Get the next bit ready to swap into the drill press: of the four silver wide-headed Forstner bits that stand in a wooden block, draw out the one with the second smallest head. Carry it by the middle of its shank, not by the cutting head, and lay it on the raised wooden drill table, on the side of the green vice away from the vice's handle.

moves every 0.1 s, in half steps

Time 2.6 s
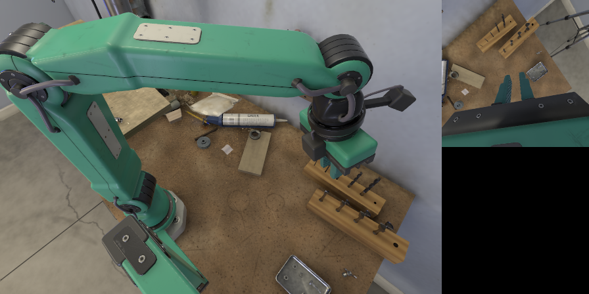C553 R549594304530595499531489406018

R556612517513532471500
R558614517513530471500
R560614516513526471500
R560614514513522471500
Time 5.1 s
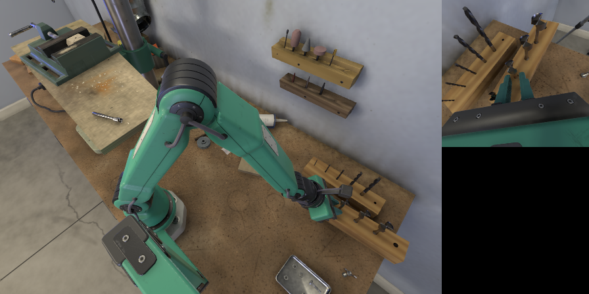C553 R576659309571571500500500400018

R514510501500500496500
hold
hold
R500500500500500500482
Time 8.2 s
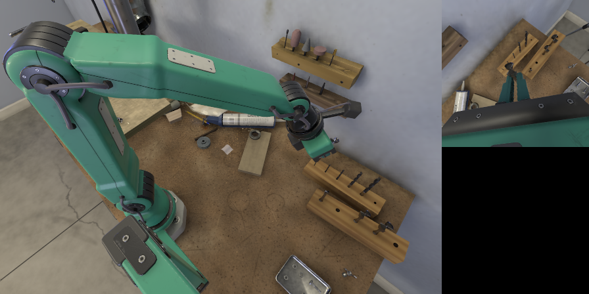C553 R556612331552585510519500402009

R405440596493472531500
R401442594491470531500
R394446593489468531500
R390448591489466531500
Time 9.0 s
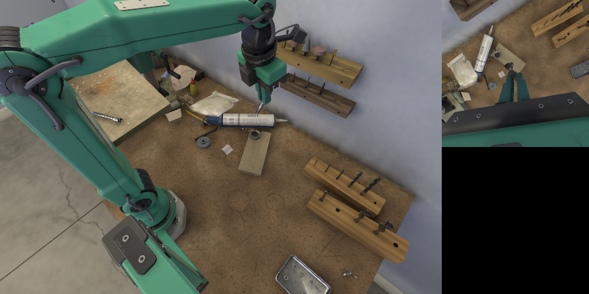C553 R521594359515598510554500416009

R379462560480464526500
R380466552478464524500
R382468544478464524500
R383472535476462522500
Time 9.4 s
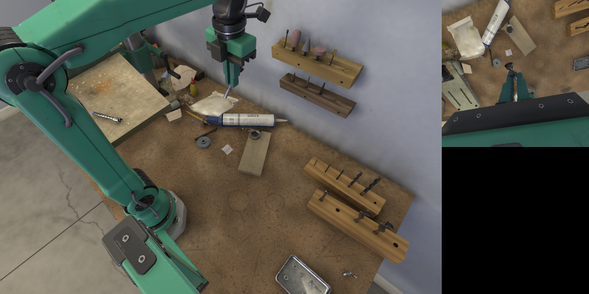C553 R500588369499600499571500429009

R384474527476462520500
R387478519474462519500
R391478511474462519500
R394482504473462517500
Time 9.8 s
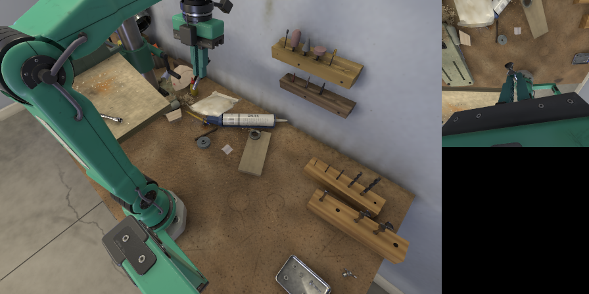C553 R480583373490598484585500447009

R397484498473462515500
R403486491473462513500
R406490487471462511500
R408494483471462511500
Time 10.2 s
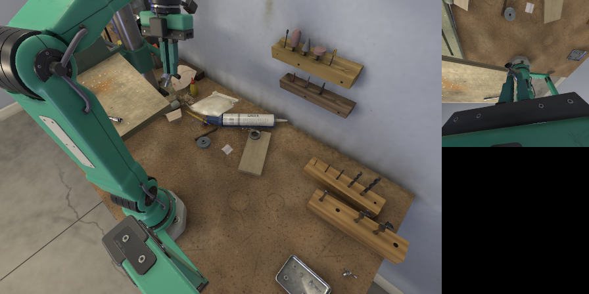C553 R462581372489593466594500467009

R412496478471460509500
R415502474471460507500
R419508472470462505500
R425518471470464503500
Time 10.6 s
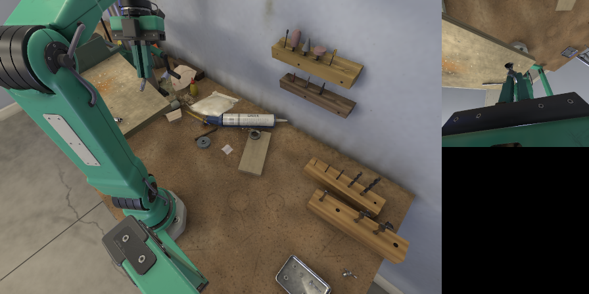C553 R446581368495586448600500490009

R433530470472466501500
R449544475478472500500
R466554483486480501500
R485550491492490501500
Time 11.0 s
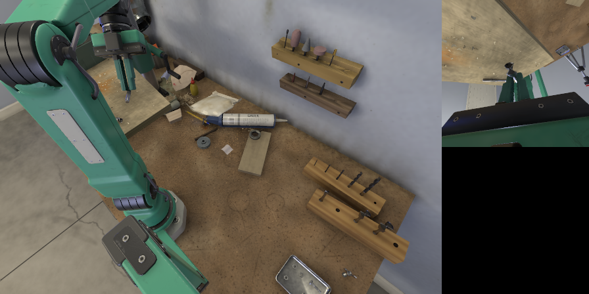C553 R436587364505578437600500508009

R494540497
hold
R500510500
hold
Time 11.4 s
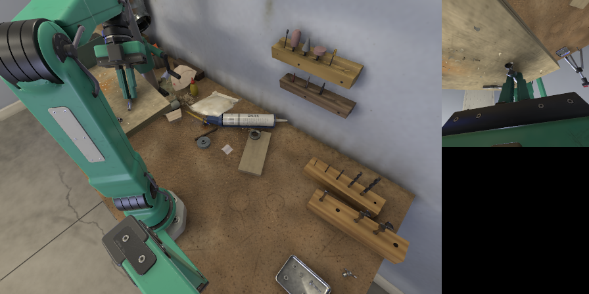C553 R436592363506577436600500509009

R500502500
hold
hold
R500500500500500500526
hold
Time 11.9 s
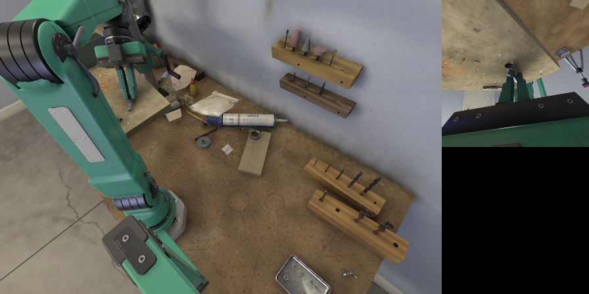C553 R436592363506577436600500509010

hold
hold
hold
hold
R500490500
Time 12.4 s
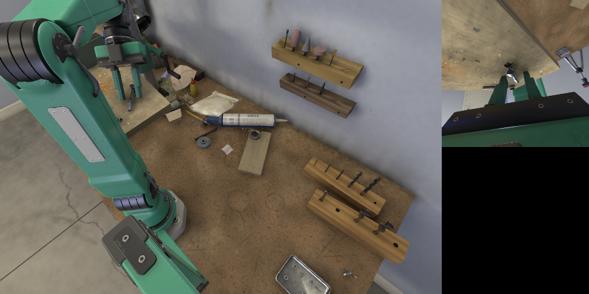C553 R436592363506577436600500509035

R500472502502500500500
R500450504506500501500
R503430510510502501500
R514420517516508500500
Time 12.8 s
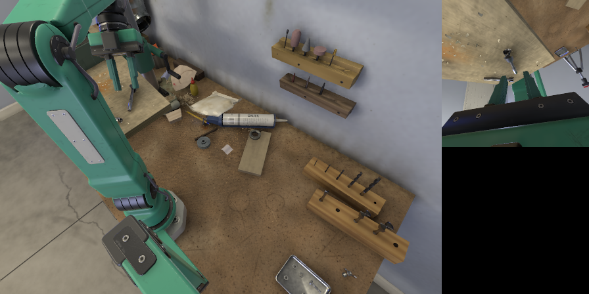C553 R436583364505579439600500509035

R527424526520514500500
R537438529520518500500
R539458526516520500500
R532476519512516499500
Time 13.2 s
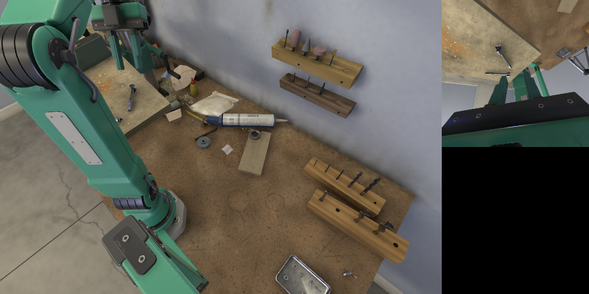C553 R442573369499586448600500498035

hold
hold
hold
hold
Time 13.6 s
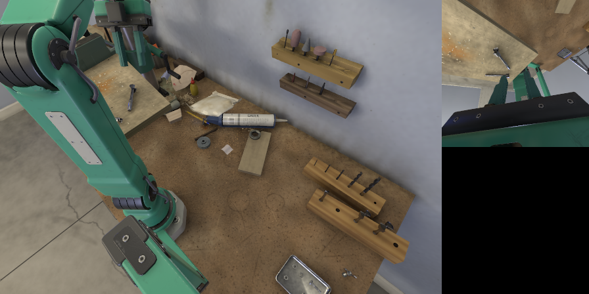C553 R443572370498587450600500495035

R500500500
hold
hold
hold
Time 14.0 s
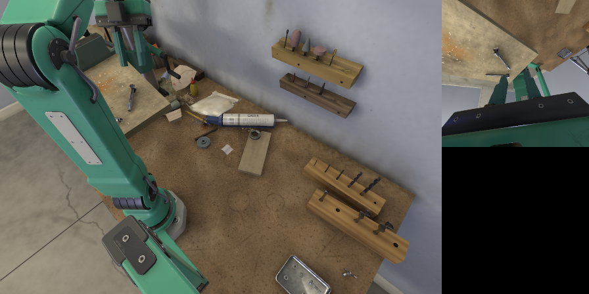C553 R443572370498587450600500495035

hold
hold
hold
hold
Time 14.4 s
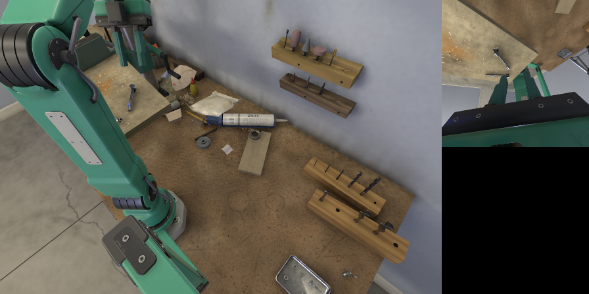C553 R443572370498587450600500495035

done
